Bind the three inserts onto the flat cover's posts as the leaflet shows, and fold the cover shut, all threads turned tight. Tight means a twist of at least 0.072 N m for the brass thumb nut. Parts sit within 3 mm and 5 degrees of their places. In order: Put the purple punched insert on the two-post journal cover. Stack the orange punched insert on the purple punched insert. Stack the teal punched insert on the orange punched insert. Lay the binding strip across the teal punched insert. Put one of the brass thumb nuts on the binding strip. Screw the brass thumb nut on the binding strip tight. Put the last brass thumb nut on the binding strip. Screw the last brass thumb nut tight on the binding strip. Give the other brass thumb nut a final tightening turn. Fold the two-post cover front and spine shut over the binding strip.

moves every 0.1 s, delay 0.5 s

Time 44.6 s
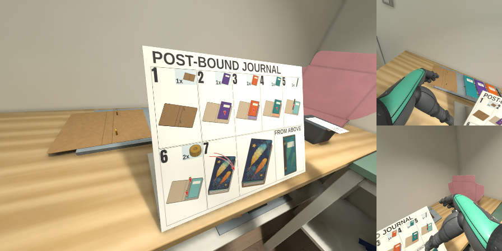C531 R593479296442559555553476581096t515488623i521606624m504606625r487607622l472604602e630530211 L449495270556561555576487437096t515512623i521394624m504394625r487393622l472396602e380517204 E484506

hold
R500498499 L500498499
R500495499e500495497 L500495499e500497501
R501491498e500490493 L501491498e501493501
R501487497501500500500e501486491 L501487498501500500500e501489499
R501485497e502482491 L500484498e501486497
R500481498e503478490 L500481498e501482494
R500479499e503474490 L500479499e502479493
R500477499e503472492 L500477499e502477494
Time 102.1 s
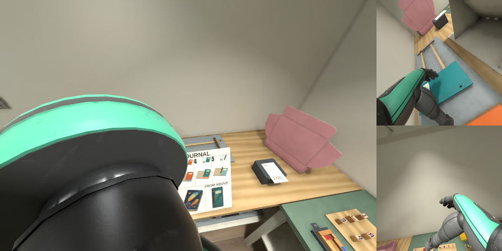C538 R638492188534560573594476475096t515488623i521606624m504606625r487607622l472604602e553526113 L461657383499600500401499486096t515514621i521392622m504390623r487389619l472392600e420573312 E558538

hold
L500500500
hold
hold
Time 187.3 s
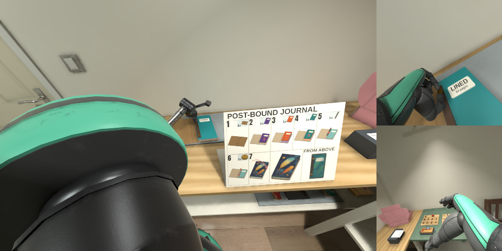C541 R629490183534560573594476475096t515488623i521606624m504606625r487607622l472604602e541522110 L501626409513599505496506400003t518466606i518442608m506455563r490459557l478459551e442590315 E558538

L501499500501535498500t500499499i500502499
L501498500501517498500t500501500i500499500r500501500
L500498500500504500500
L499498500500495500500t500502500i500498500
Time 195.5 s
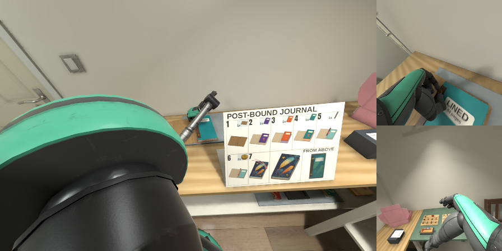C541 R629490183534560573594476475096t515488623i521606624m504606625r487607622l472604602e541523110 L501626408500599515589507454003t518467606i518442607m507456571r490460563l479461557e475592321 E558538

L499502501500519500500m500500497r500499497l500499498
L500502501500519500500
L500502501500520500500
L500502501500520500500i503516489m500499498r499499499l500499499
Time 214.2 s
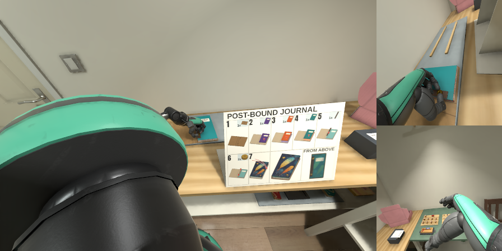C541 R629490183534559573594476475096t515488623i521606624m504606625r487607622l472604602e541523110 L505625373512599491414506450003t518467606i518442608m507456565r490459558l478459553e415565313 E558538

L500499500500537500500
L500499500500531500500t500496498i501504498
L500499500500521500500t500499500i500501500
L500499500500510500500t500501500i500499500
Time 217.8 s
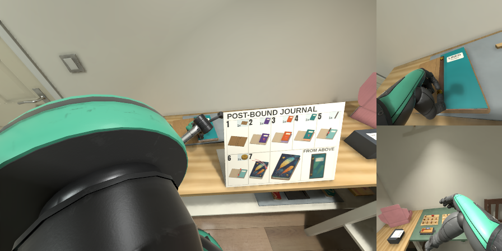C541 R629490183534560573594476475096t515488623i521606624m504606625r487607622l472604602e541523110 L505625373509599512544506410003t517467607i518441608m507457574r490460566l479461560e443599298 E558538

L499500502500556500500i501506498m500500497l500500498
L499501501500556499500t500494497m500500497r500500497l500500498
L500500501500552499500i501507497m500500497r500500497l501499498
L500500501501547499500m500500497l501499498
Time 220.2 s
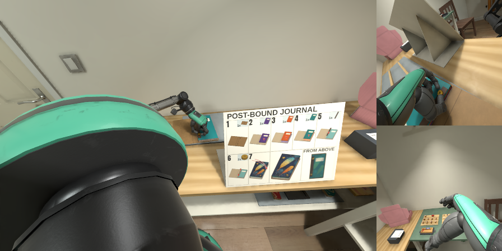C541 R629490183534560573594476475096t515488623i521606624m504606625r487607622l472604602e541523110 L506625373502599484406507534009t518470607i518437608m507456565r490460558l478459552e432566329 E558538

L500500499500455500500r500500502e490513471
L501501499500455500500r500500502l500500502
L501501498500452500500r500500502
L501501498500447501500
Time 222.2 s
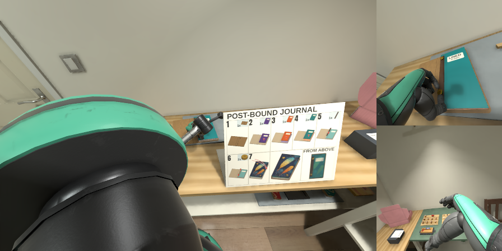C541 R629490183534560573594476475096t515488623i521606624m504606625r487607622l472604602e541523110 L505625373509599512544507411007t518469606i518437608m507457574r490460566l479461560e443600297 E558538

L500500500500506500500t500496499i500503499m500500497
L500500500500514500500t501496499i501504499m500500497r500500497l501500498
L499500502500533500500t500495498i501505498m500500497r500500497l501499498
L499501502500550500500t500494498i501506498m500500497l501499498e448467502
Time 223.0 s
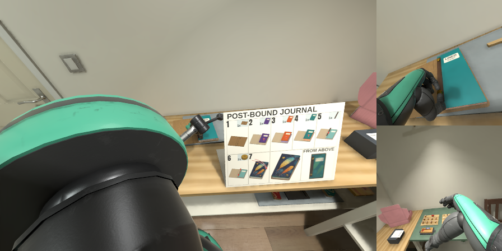C541 R629490183534560573594476475096t515488623i521606624m504606625r487607622l472604602e541523110 L505625374511599510528507404003t518467606i518441608m507456570r490460562l479461556e440598296 E558538

L500500501500545499500
L500500502500544499500m500499498r499499498l500499498
L501500502500545499500
L502500501501550499500
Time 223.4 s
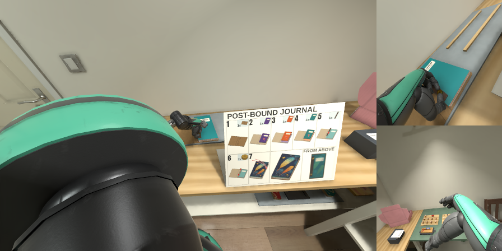C541 R629490183534560573594476475096t515488623i521606624m504606625r487607622l472604602e541523110 L505626374514599498450506413003t518467606i518441608m507456566r490460559l479460554e420582301 E558538

L502500500500554499500t499494497r500498499l500499500
L502500500500550500500
L501500500500543500500
L500499500500537500500t499495498i501505498
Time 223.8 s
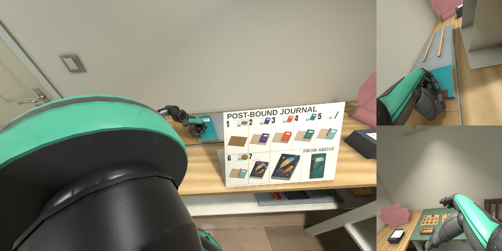C541 R629490183534560573594476475096t515488623i521606624m504606625r487607622l472604602e541523110 L505626373511599489408506462003t518467606i518441608m507456563r490459557l478459552e416566314 E558538

L500499500500527500500t500498499i501502499
L500499500500515500500t500501500i500499500r500501500
L499499499500503500500
L499498499500495500500t500503500i499498500
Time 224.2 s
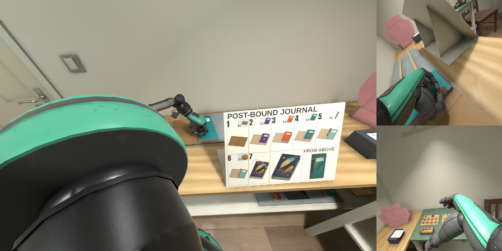C541 R629490183534560573594476475096t515488623i521606624m504606625r487607622l472604602e541522110 L506626373500599484408507540003t518466606i518441608m507455563r490457556l478458551e433561332 E558538

L500499500500482500500t500504501i499495500m500501503r500501502l500501501e483505488
L500500501500469500500t500503500m500501506r500501504l500502503
L498500500499461500500m500502507l501502505e467510472
L498499500499454500500m500500506r500501506l501501503
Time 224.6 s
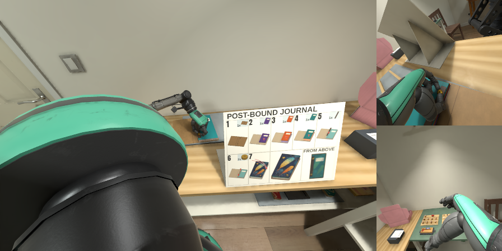C541 R629490183534560573594476475096t515488623i521606624m504606625r487607622l472604602e541522110 L505625373497599485421507562003t518467606i519441608m507455563r490457556l478458551e440562336 E558538

L498500501500447500500m499500505r500501505
L497499501500448500500r500501504l500500502
L498499500500453500500m500500503
L500500499500457500500r500500502e485505475
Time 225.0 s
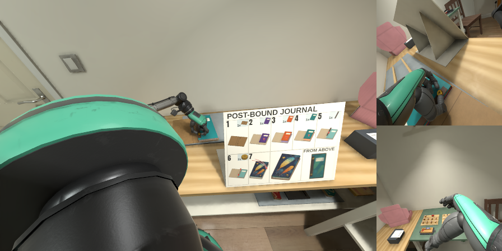C541 R629490183534560573594476475096t515488623i521606624m504606625r487607622l472604602e541523110 L505625373502599484406507533009t518470606i518436608m507456567r490459559l478460553e433563331 E558538

L501501498500458500500l500500502
L501501499500457500500e504531473
L501501499501453500500
L501500499501447501500l501500501
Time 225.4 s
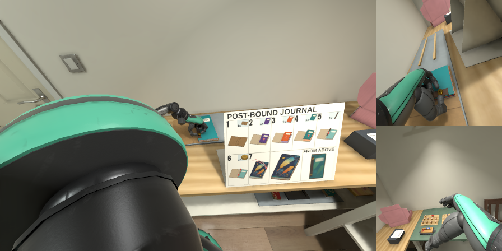C541 R629490183534560573594476475096t515488623i521606624m504606625r487607622l472604602e541523110 L505625374511599489408506462009t518471606i518436608m506457573r490460564l478460556e419567316 E558538

L501500499500443501500
L502500498500441501500
L503501498500452501500l500501501
L503501498500471501500e533516507
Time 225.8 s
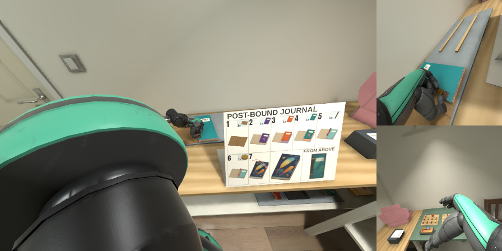C541 R629490183534560573594476475096t515488623i521606624m504606625r487607622l472604602e541522110 L505625373516599499457506410009t518471606i518436608m507457574r490460566l478460559e418578302 E558538

L502502499499487501500
hold
hold
L501500499500500501500
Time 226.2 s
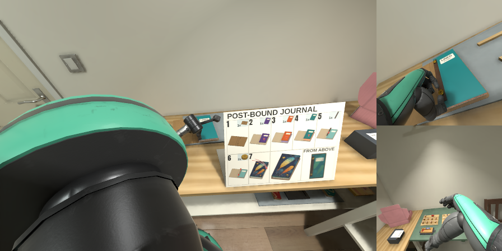C541 R629490183534560573594476475096t515488623i521606624m504606625r487607622l472604602e541522110 L504625374512599511534507406009t518471606i518436608m507457574r490460566l479461559e437596298 E558538

hold
hold
Lt500495500i501505500
hold
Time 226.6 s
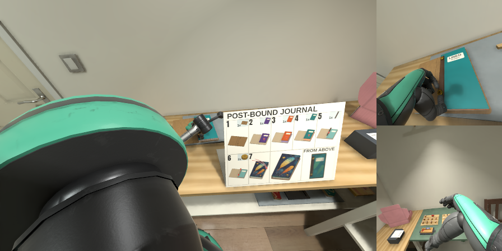C541 R629490183534560573594476475096t515488623i521606624m504606625r487607622l472604602e541522110 L505625373510599512544506411009t518471606i518436608m507457574r490460566l479461560e441597299 E558538

L500500500500501500500i501505500
Li501505500
L500500500500501500500t500502500i500502499l500500499
L500500500500502500500t500499499i500503498m500500498r500499498l500499498
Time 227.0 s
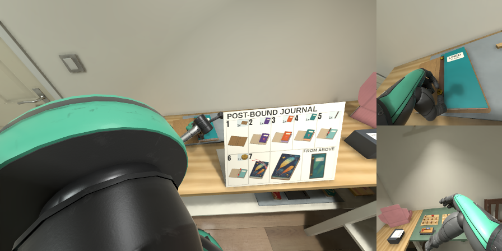C541 R629490183534560573594476475096t515488623i521606624m504606625r487607622l472604602e541522110 L505625373509599512545507411009t518470606i518436608m507457574r490460566l479461560e441597299 E558538

L500500500500505500500t500499498m500500497r500500497l501500497
L500500500500511500500t500497498i500504498m500500497l501500497
L500500501500529500500t500497499m500500497r500500497l501500497
L499500501500547500500i501505498m500500497e452468499
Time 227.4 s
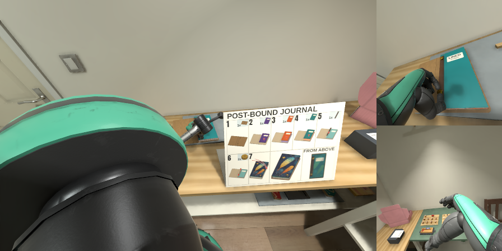C541 R629490183534560573594476475096t515488623i521606624m504606625r487607622l472604602e541522110 L505625373509599512544507410003t518467606i519441609m507457574r490460566l479461560e441597300 E558538

L499500501500556500500t500497499m500500497r500499497l500499498
L500501501500557500500t500496499i501506498m500500497l500499498
L500500501500552499500i501507497m500500497r500500497
L500500501500547499500t500495498m500500497r500499497l500499498
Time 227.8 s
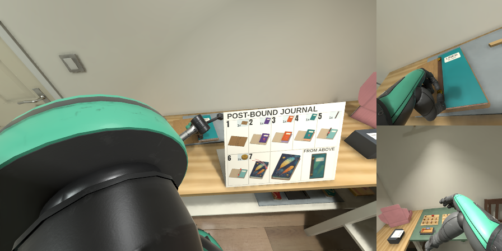C541 R629490183534560573594476475096t515488623i521606624m504606625r487607622l472604602e541522110 L505625373511599511531507405002t518466605i518441608m507457571r490460563l479461557e438596299 E558538

L500500501500543499500
L500500501501542499500m500499498l500499498
L500500501501541499500m500499498r499499498
L501500501500545500500
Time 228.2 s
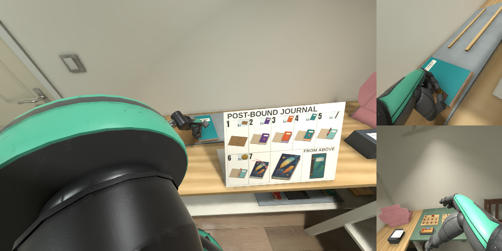C541 R629490183534560573594476475096t515488623i521606624m504606625r487607622l472604602e541523110 L505625373514599499454506411002t518466606i518441608m507457568r490459560l479460554e419580302 E558538

L502501500500552500500
L502500500500552499500
L501500500500543499500
L500500500500536500500
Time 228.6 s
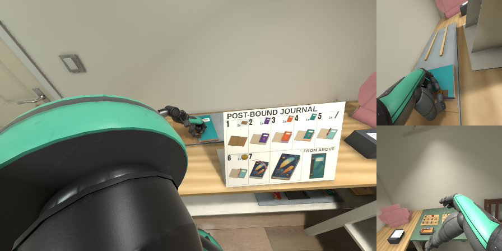C541 R629490183534560573594476475096t515488623i521606624m504606625r487607622l472604602e541523110 L505625373511599490407506463002t518466606i518441608m507456564r490458557l478459552e417563316 E558538

L499499500500532501500t500496498i501505497m500499499r500499500
L499499500500523501500t500499499i500502499m500500499
L500499500500512500500t500501500i500499500m500501500r500501500
L500499500500502500500t500502500m500501501r500501500
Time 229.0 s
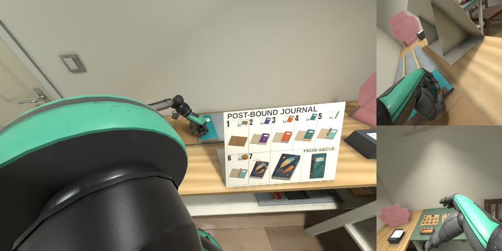C541 R629490183534560573594476475096t515488623i521606624m504606625r487607622l472604602e541522110 L506626373502599485405507531003t518466606i518442608m507456564r490458556l478459551e430559331 E558538

L499499500500494500500t500503500i500498500
L500499499500482500500t499505501i499494500m500500503r500501502l500501501e482503489
L500499500500471500500t499502500m500500506l500501504e474514478
L498500501500466500500t500501500m500501507r500501506l500501503
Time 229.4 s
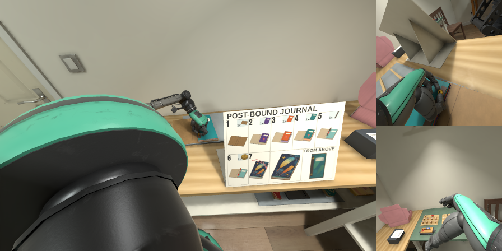C541 R629490183534560573594476475096t515488623i521606624m504606625r487607622l472604602e541522110 L505625373497599485421507561003t518466606i518441608m507456563r490458556l478459551e439560336 E558538

L498500501500459500500i500499500m499500506l501502504
L498500500500450500500m499500505l501501504
L498499501500448500500r500500502l501501504
L498498500500452499500m500500502r500500502
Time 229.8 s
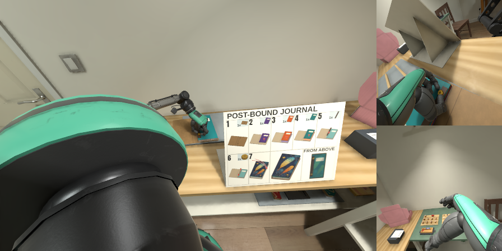C541 R629490183534560573594476475096t515488623i521606624m504606625r487607622l472604602e541522110 L506625373500599484409507541009t517471607i518436608m507456566r490459558l478459553e433562332 E558538

L500499499500456499500r500500502l500500502e483505472
L500501498500457500500r500500502
L501501499500457500500r500500502e502527474
L501501499500455500500
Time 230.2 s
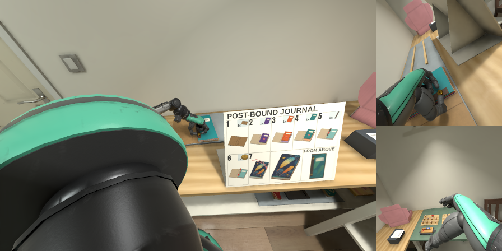C541 R629490183534560573594476475096t515488623i521606624m504606625r487607622l472604602e541523110 L505625373508599487401506484009t518471606i518435608m506457573r490460563l479461557e423566321 E558538

L501501499500449501500
L501500498500444501500
L503500498501441501500
L503500498501447501500
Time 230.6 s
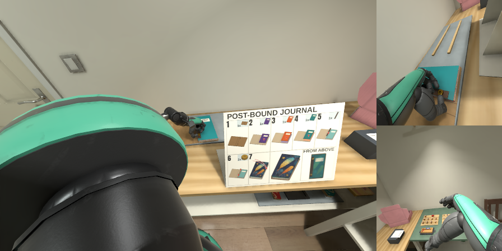C541 R629490183534560573594476475096t515488623i521606624m504606625r487607622l472604602e541523110 L505625374515599496438506422009t518471606i518435608m506457574r490460565l478461560e415572306 E558538

L503501498500465501500
L503502499499483501500
hold
hold
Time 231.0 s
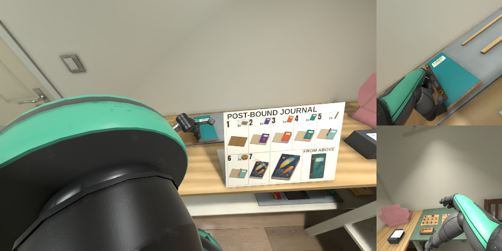C541 R629490183534560573594476475096t515488623i521606624m504606625r487607622l472604602e541523110 L504625374515599506501506400009t518471606i518435608m506457574r490460566l478461560e425587299 E558538

L500500499500500501500
hold
L501500500
Lt500496500i501504500
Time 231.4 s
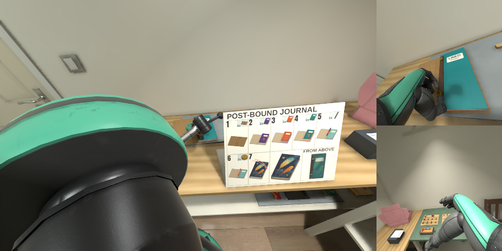C541 R629490183534560573594476475096t515488623i521606624m504606625r487607622l472604602e541523110 L505626374510599512544507411009t518471606i518435608m506457574r490460566l478461560e441598299 E558538

L499500500t500495500i501505500
Li501505500
Lt499500500i500505500
L500499500500501500500t500501499i500501499
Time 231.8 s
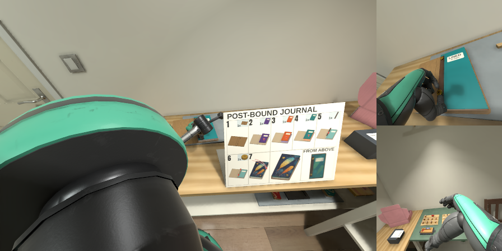C541 R629490183534560573594476475096t515488623i521606624m504606625r487607622l472604602e541523110 L505626373509599512544507411009t518471606i518435608m506457574r490460566l478461560e441598299 E558538

Lt500499498i500503498m500500498r500500498l501500498
L500500500500503500500t501496498i501504497m500500497r500500497
L500500500500506500500m500500497l501500497e491496501
L499500500500514500500t500496499m500500497r500500497l501500497
